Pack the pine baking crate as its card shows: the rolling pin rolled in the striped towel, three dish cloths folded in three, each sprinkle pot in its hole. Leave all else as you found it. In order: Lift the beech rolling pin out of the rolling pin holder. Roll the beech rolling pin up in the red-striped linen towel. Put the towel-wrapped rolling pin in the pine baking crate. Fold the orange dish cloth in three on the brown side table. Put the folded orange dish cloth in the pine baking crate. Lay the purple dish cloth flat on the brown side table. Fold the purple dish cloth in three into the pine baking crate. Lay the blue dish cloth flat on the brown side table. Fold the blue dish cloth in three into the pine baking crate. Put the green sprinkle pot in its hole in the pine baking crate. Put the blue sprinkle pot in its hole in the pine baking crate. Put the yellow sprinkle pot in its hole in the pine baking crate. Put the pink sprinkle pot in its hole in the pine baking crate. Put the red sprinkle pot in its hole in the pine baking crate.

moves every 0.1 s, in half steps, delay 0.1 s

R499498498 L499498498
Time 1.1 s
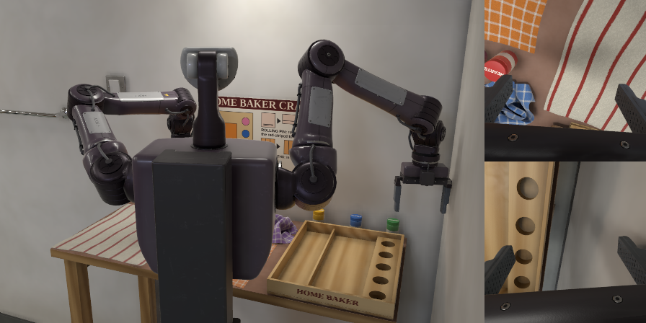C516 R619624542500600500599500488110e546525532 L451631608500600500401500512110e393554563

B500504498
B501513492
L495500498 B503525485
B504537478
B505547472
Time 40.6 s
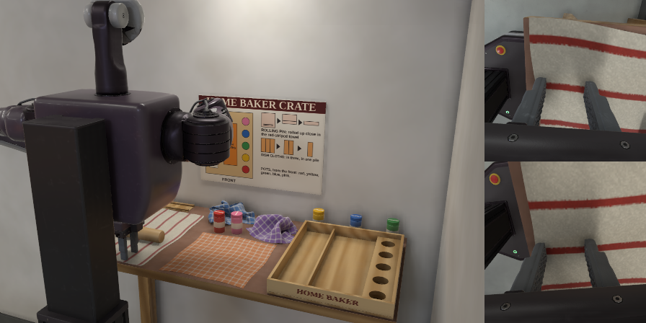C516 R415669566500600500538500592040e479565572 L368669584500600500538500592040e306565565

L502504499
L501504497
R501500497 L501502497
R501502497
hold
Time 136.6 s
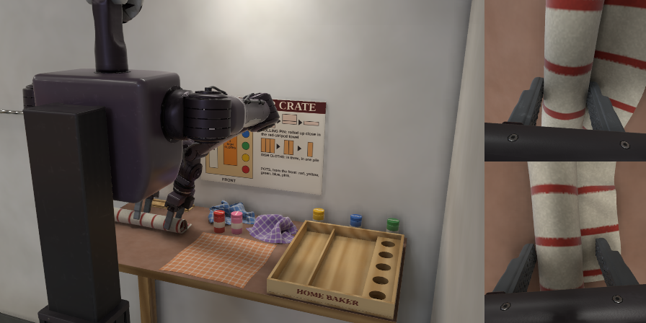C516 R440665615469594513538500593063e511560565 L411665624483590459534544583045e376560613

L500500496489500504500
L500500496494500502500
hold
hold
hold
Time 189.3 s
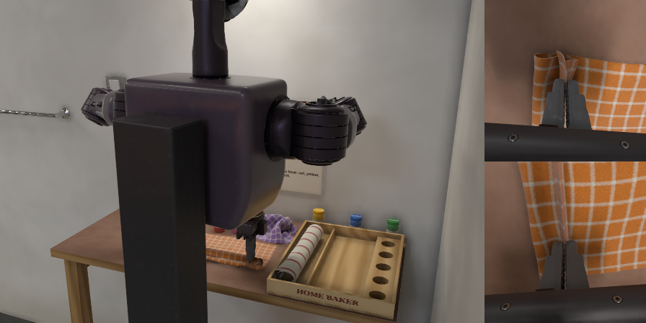C516 R506667556500600500537500593002e560557525 L463667574500600500537500593002e400558577

hold
hold
R499498498
R500498500 L501498497
R501498502 L503498501
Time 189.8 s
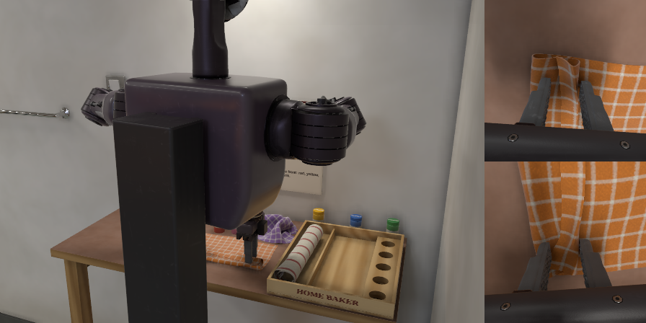C516 R506667556500600500537500593030e560557525 L463667574500600500537500593030e400558577

R504498505 L505498507
R506498510 L504496511
R508496514 L506496515
R507496517 L509496516
R507496517 L509496516
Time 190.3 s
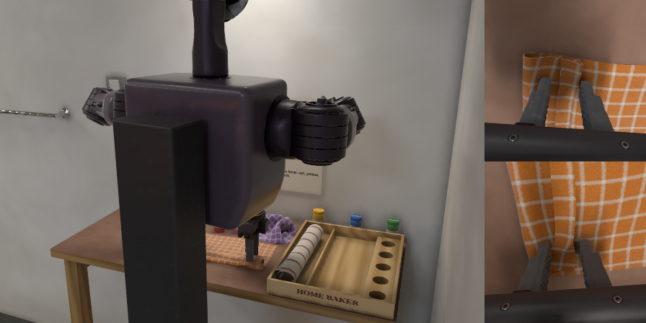C516 R507666559500600500537500593030e560557525 L464666576500600500537500593030e401558578

R507496517 L507496517
R505496513 L506494515
R506494510 L506492510
R506492509 L506492509
R505488507 L505488507
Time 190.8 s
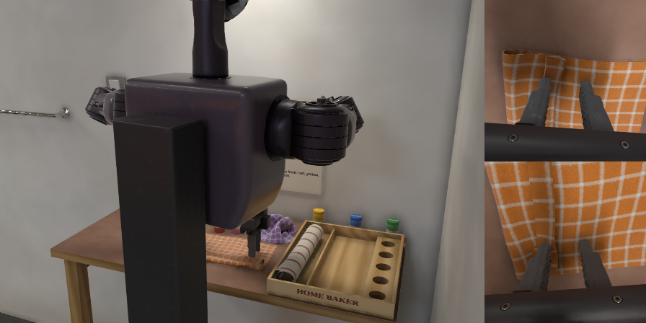C516 R509665563500600500537500593030e559556525 L466665581500600500537500593030e402558579

R504484505 L502484506
R504482505 L502482506
R502478506 L504478505
R501476504 L503476503
R502480499 L500478500
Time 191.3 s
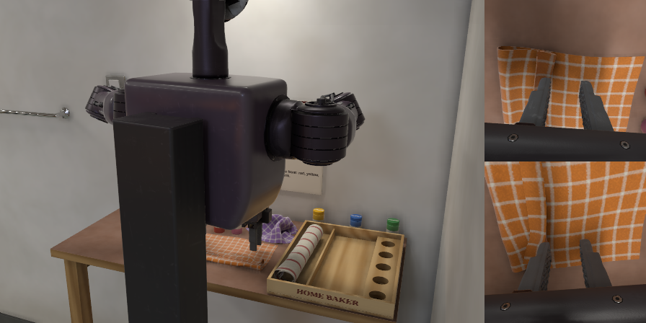C516 R510661566500600500537500593030e559554525 L467661584500600500537500593030e402556579

R502486499 L501484497
R501490497 L501490497
hold
hold
hold
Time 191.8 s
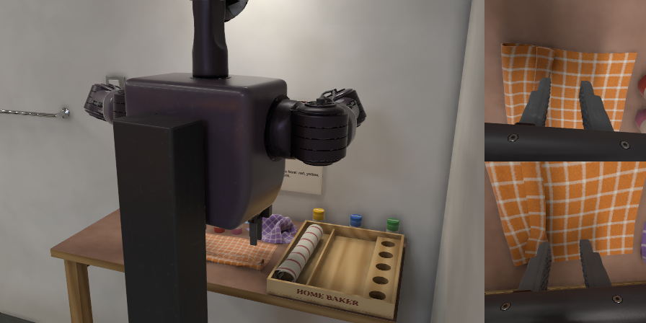C516 R510658566500600500537500593030e560552525 L467658584500600500537500593030e401555578

R498500494500500500470 L502500495503500501470
R496500491 L501500491
R490498487 L500498483500500500500
R487498484 L502498478
R484500481e491500504 L503500475
R483500479e493498503 L502500473e505500502
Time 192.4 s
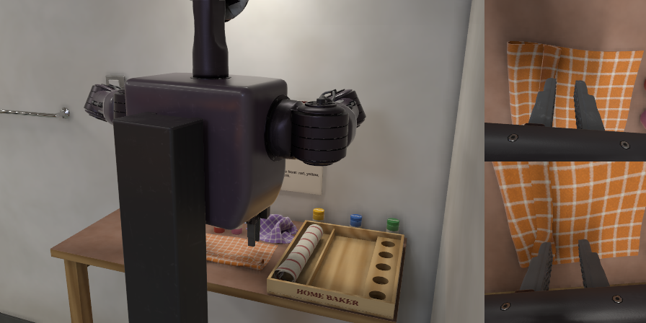C516 R508658564500600500537500593020e559552525 L467658581500600500537500593012e401555578

R485500478e496502501 L500500474e505496502
R485502478e496504501 L500502474e503498501
R487504477e497506499 L498504475
R488502481e497504499 L497502477
R490504480e499504498 L497504477
